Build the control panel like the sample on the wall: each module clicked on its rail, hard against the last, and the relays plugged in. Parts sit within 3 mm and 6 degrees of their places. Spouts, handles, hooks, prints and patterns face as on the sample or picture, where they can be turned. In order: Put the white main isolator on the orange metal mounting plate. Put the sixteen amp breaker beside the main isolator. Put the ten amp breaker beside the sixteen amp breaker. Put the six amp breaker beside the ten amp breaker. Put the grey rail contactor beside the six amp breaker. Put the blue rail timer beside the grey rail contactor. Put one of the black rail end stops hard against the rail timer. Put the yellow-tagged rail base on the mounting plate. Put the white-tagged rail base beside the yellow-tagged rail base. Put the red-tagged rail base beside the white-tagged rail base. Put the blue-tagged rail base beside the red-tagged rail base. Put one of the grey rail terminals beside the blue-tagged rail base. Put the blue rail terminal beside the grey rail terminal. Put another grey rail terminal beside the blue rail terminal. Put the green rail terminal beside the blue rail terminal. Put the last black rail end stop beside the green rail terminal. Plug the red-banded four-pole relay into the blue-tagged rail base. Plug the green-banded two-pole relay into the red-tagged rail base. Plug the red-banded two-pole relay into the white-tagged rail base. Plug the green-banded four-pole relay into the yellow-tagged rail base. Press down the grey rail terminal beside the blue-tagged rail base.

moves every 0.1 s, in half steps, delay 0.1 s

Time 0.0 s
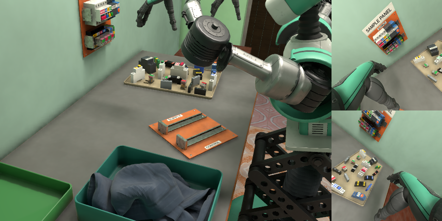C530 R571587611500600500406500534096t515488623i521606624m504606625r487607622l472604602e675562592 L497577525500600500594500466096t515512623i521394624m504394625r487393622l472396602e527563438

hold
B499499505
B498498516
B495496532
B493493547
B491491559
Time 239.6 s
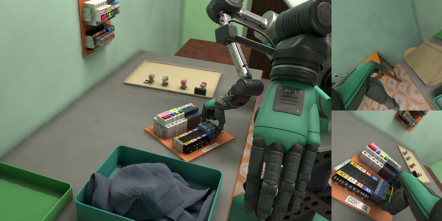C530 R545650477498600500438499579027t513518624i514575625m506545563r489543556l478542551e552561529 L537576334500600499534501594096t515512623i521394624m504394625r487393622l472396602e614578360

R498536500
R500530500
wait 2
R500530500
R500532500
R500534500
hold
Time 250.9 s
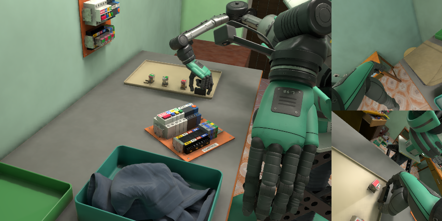C530 R543651551500600499593500464034t515513624i515581626m506543574r490540566l479539559e582584605 L536577334500600500534500594096t515512623i521394624m504394625r487393622l472396602e614578360

Rt500504500i500495500
Rt500504500i500494500
Rt500504500i500494499
R500496500t501506500i501492499
R500486500t502518497i502481496m500500497r500500498l500500498
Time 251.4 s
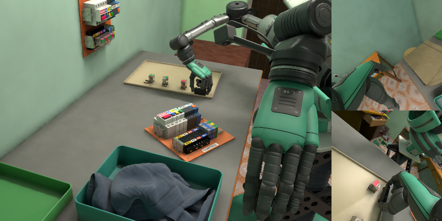C530 R543651551500600499593500464029t514516624i515576626m506543574r490540566l479539559e582584605 L536576334500600500534500594096t515512623i521394624m504394625r487393622l472396602e614578360

R501472494500502500500t503530492i504472492r500500497l501500497
R503464470500506500500t503532491i504470491m500500497e496484497
R505466442500512500500t503533490i504468490m500500497r500500497l501501497e482480487
R507476414500518500500m500500497r500500497e473484481
R509486392500524500500m500500497l500500498e460486471
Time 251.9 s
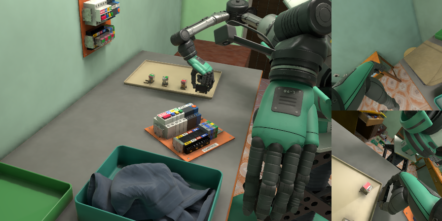C530 R544644543500600500591500458026t515518624i516575625m506544570r490540562l479540556e579581602 L536576334500600499534501594096t515512623i521394624m504394625r487393622l472396602e614578360

R510494382498526500500m500500497r500500497l500500498e451486462
R511498380498526500500e450488458
R511500380498526500500m500500497r500501497l500501498e451488454
R511498380498528500500e452484448
R511500380498528502500m500500497l500501498e452488444
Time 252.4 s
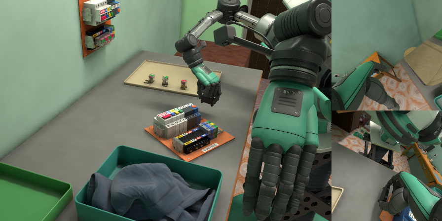C530 R546643511501600500578500438026t515518624i515575625m506544566r490541558l479540553e565576590 L536576334500600499534501594096t515512623i521394624m504394625r487393622l472396602e614578360

R510504384498526502500m500501498r499501498e453488438
R510506396498522500500e459488439
R506506414498518500500
R505510440498514502500m500501499r500502499l500501499
R504514464498508502500
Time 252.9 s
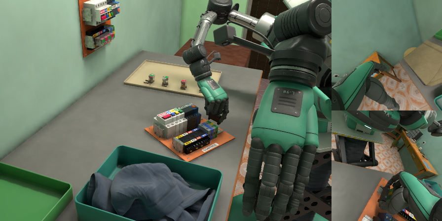C530 R548644484501600501564500423027t515518624i515575625m506545563r490542556l478541551e555574575 L536577334500600500534500594096t515512623i521394624m504394625r487393622l472396602e614578360

R501510484498504502500
hold
hold
hold
hold
R496502497498502502500
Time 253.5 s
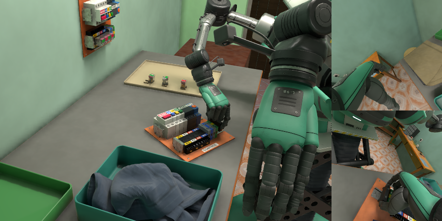C530 R549646481500600500562500422027t515518624i515575625m506545563r490543556l478542550e554575574 L536576334500600500534500594096t515512623i521394624m504394625r487393622l472396602e614578360

R493506495
R493508495500502502500
R494510497500502502500
R496512497
R496514497
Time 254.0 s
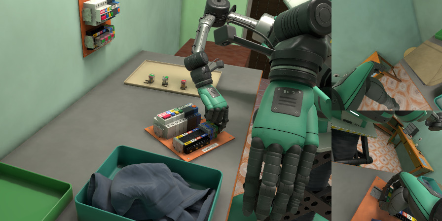C530 R547648480499600499561500420027t515518624i515575625m506545563r490543556l478542550e554576573 L536577334500600500534500594096t515512623i521394624m504394625r487393622l472396602e614578360

R498514498
R498516500
R498518500e498500498
R500520500
R498526500500500500500
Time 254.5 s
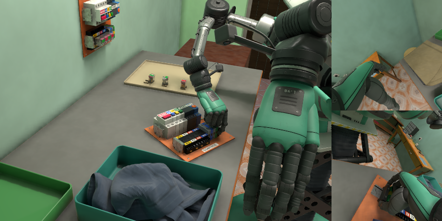C530 R547651479498600498561500420027t516518624i515575625m506545563r490543556l478542550e553576572 L536576334500600499534501594096t515512623i521394624m504394625r487393622l472396602e614578360

R498532500
R498530502
hold
hold
R499522504t501525494i503476494
R501516504t500520496i502481496
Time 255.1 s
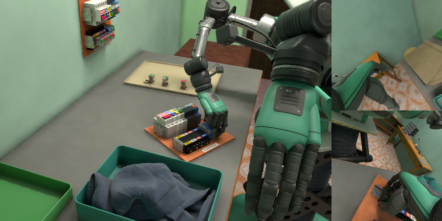C530 R547651479498600497561499420027t516517624i516574625m506545562r490543556l478542550e553577572 L537576334500600499534501594096t515512623i521394624m504394625r487393622l472396602e614578360

R501512504t500516498i501485498
R501506504t500513498i501488498
R501502504t500511499i501490499
R499500504t500509499i501491499
R500498502t500508499m500500501r500500501l500499501
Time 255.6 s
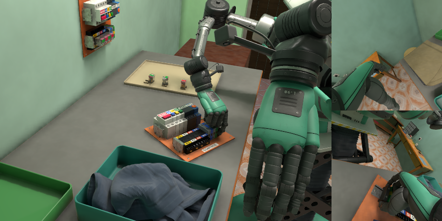C530 R547651479498600498560500420028t515517624i515575625m506545562r490543556l478542550e553577573 L536577334500600500534500594096t515512623i521394624m504394625r487393622l472396602e614578360

R500496502t501507500i501492499r500499501l501499501
R502496502t501506500m500499502r500499502l501499502
R502494502i500493499m500499502r500499502
Rt500505499m500499503l500500502
Rr500500502
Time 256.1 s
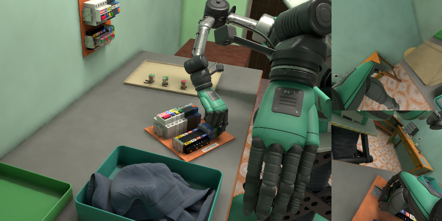C530 R547650480498600498561500420028t515517625i515576626m506544565r490542558l479541552e554576573 L536576334500600500534500594096t515512623i521394624m504394625r487393622l472396602e614578360

R500500500
Rm500500501r500499501l501499501
Rt501506499i501492499
R500498502t501507499
R500494502i501491499m500500499r500500499l500500499
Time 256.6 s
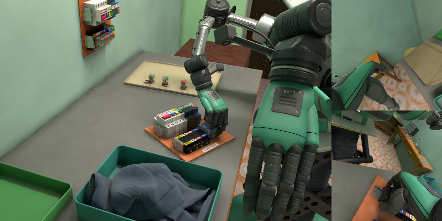C530 R547650480499600498561500420028t515517624i515576625m506544567r490541560l479540554e554576573 L536576334500600500534501594096t515512623i521394624m504394625r487393622l472396602e614578360

Rl500501499
Rr500501499
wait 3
R500502500
R500504500
R500506500
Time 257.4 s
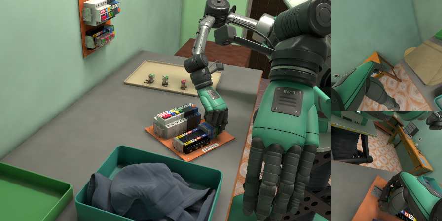C530 R547649480498600498561500420028t516516624i515575625m506544566r490542559l478541553e554576573 L536576334500600500534500594096t515512623i521394624m504394625r487393622l472396602e614578360

hold
R500504500
hold
hold
Rt500506500i501494500
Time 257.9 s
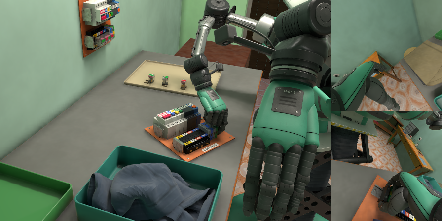C530 R547650480499600498561499420029t516516624i515575625m506544566r490542559l478541553e554577573 L536576334500600500534501594096t515512623i521394624m504394625r487393622l472396602e614578360

Rt500502500i500498500
R500502500t500499500i500501500
Rt500499500i500502500
Rt500498500i500502500
Rt500498500i500502500
